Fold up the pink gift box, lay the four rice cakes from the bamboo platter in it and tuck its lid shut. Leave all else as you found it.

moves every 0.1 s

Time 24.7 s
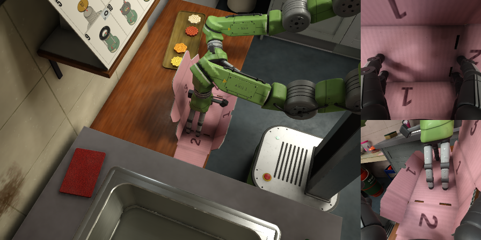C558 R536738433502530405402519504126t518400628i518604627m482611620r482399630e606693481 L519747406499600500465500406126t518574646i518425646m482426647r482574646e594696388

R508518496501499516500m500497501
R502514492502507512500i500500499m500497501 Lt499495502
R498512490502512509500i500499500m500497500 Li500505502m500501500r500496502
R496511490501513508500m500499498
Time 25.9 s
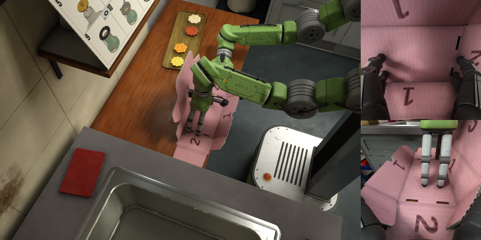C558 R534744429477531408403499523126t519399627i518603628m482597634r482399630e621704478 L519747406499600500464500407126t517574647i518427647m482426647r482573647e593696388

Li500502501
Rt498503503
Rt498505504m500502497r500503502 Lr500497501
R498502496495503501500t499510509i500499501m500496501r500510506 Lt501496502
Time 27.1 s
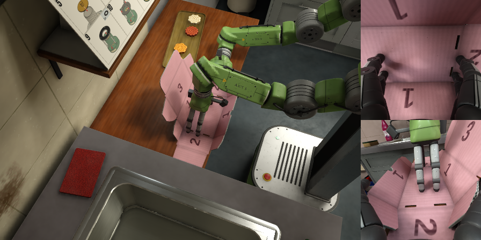C558 R532740431473518406405511529126t518408634i518600631m482581642r482414639e621704479 L519747406500600500464500407126t519573647i518426646m482425646r482573647e593696388

R496498501i500493505 Lr500500501
R496498501500501499500t500502501i500495503m500496501r500508504 Lm500501501
R496498501500501499500t500502501r500507503 Lr500499500
R495499501500501499500t500504503i500494504m500494503r500510505
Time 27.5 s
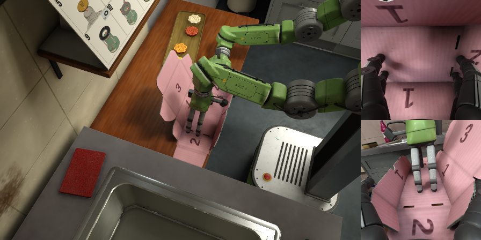C558 R531740431472518406406513530126t518412636i518595634m482577643r482419642e620703479 L519747406499600500464500407126t519573646i518426646m482426647r482574647e593696388

R495499501500501499500t500507505i500490505m500491504r500514506 L503509500500500499500
R495499501t500508505i500489506m500489505r500515507 Lt500499501r500499500
R496499501t500510505i500486506m500486505r500519507
R497500501501501500500t500509504i500487505m500487504r500519506 L503509499r500499500
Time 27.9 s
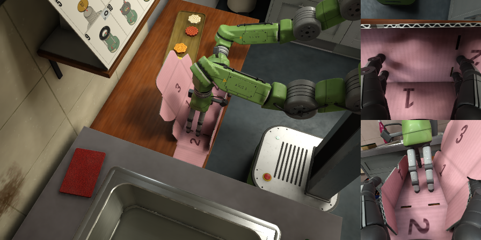C558 R529740432472518406406514531126t518423643i518582640m482568648r482428646e618702480 L519747406499600500464500407126t519574647i518427647m482426647r482574647e593696388

Rt500507504i500488505m500487504r500518506
Rt500505502i500491503m500487503r500519505
R499500498500500500500t500505501i500491503m500486503r500520505
Rt500504501i500492502m500485503r500522505
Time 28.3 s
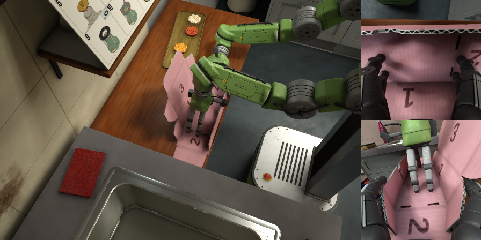C558 R529739432472519406406514531126t518430646i518572644m482565649r482429647e618702480 L519747406499600500464500407126t518574647i518426647m482426647r482574646e593696388

Rm500486503
Rt500497499i500503499m500494501r500513504
Rt500495499i500507498m500497501r500511504 Lm500501499
R499502498501500501500t500493498i500510497m500502500r500506503 Li500502501
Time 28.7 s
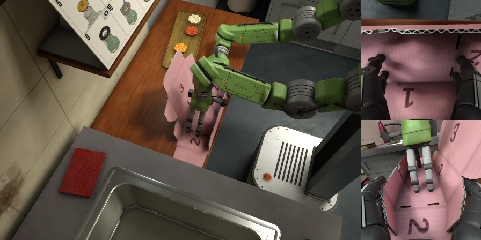C558 R529740432472519406406514531126t518427645i518575643m482566648r482428646e618702480 L519747406499600500464500407126t518574647i518426647m482426646r482574646e593696388

R500503499503500503500t500491497i500510497m500505498r500502500
R501504499506499506500t500502502i500495505m500508498r500500501 Li500501501
R502505499508499507500i500490507m500508498r500501501
R502505499508499507500i500487508m500504499 Lt500499500m500500501
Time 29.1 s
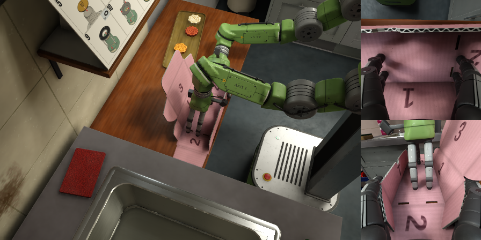C558 R529741433471525408405504531126t519425646i518579644m482575646r482424646e620703479 L519747406500600500464500407126t519574647i518426647m482426646r482574646e593696389

R503505499507499505500i500487506
R504505499505499502500t500503501i500488505m500498500r500504501
R505505499504499500500i500490504r500504501 Lm500501501
R505505499r500504501
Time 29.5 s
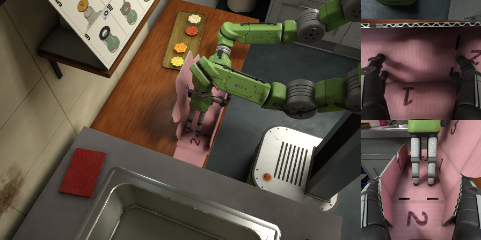C558 R531743433471530409405500531126t519427647i518572648m482573646r482427647e622704479 L519747406500600500464500407126t518574646i518426647m482425646r482574646e593696388

Rr500503501
R501502499501499500500r500501500
Ri500494502r500499500
Ri500494501
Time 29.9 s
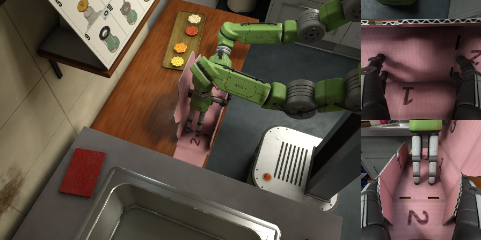C558 R531743433471531409405499530126t519427647i518571648m482573646r482427647e623704479 L519747406500600500464500407126t518574646i518426647m482426647r482574646e593696388

Ri500495501 Lr500500501
Lm500502501
Ri500497501
R500500500 L500500500500500500500
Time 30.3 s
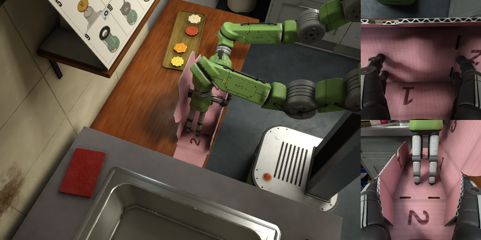C558 R531743433471531409405499530126t519427647i518571647m482573646r482427647e623704479 L519747406500600500464500407126t518574646i518426647m482426647r482574647e593696388

Rt499501501i500497501
Ri500498500 Lm500501500r500499500
hold
Rt500503501
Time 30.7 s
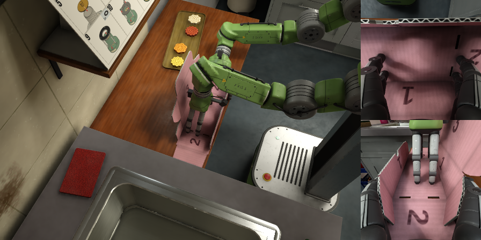C558 R531743433472531409405500530126t518427647i518572646m482573646r482427647e623704479 L519747406500600500464500407126t519573647i518426647m482426647r482574647e593696388

Ri500498501 L501502499t500500501
R501499498i500498501 L503506499
R502499498i500498501 L504510499i500501500
L504511499t500500499i500501500r500499500
hold
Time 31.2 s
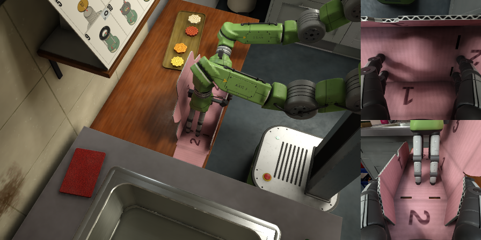C558 R532743433472531409405500530126t518427647i518573646m482573646r482427647e623704479 L519747406499600500464500407126t518574647i518426647m482426647r482574647e594696388

R500500499
Rt501501500i500497502 Li500501500
Rt500494498i500497500m500497500r500500499
Rt500492497i500499499m500496501r500502500 Lt500499501r500498501
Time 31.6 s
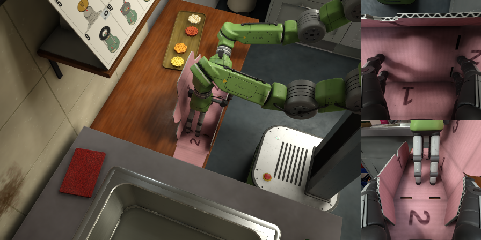C558 R532743433472531409405500530126t518424646i518573646m482571646r482427646e623704479 L519747406499600500464500407126t518574646i518426646m482426646r482575646e594696388

Rt499494498m500495501r500503500
Rm500495501r500504501 Li500501501
Rt499502501r500504500
Rt500504502m500496500r500505500
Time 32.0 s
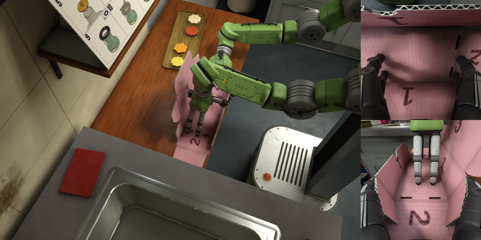C558 R532743433472531409405500530126t517420644i518575644m482567647r482430646e623704479 L519747406499600500464500407126t518574646i518426646m482426646r482574646e594696388

Rt500506503i500499500r500505501 Li500502501
Lr500498501
Lt500499501
Lm500502501
hold
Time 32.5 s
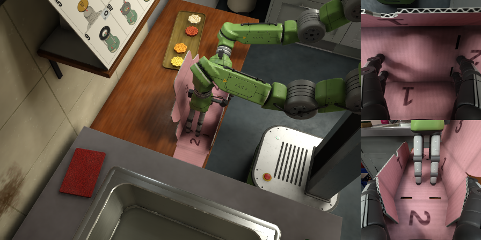C558 R532743433472530409404500529126t517423646i518576644m482567646r482431646e623704479 L519747406499600500464500407126t518574647i518426646m482426646r482574647e594696388

hold
Rt502507501i500487504
Rt503506500 Li500502502
Rt503505499m500496501r500504501
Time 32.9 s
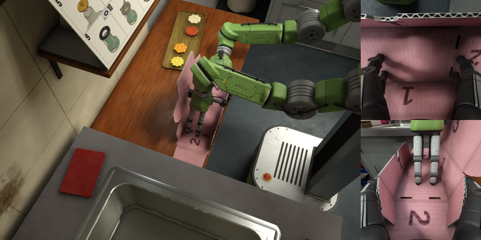C558 R532743433472530409405500530126t520428646i518571645m482566646r482431646e623704479 L519747406499600500464500407126t518574647i518426647m482426646r482574647e594696388

Rt502506499i500493503m500496501r500506502 Lt500499500
R500500499t500505501i500495502m500496501 L504511499
Rt498503503 Lr500498501
Li500503500
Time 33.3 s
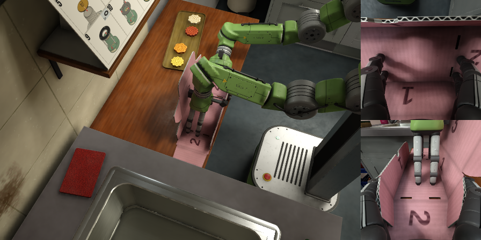C558 R532743433471531409405500530124t519430647i518570646m482566647r482432647e623704479 L519747406499600501464500407126t518574646i518426647m482426647r482574647e593696388

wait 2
Lr500497501
hold
L504509500
L504508501r500497501
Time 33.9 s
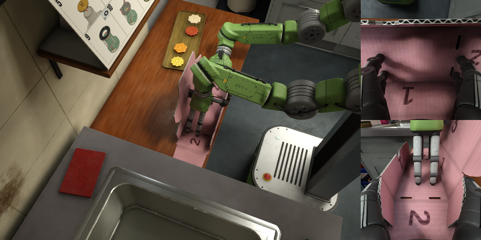C558 R532743433472531409405500530124t519430647i518570646m482566647r482432647e623704479 L519747406499600500464500407126t518575646i518426646m482426647r482575646e594696388

R500500501 L505507504t501498501
R502500504 L507506508499501499500r500496501
R504500509 L508507514t501497501i500501501
R505500515500501500500 L510507520t500496501
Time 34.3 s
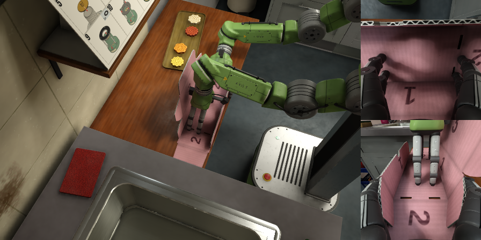C558 R532743435471531409405500530124t519430647i518570646m482566647r482432647e624704479 L520747410499600501464501407126t519575646i518428647m482428647r482574646e594696389

R507500521 L511507526m500499500
R509500527 L512507531499501500500i500499500
R510500531500501500500 L513507534t500497501i500498499m500497499
R511501534 L514507536499502500500i500497499
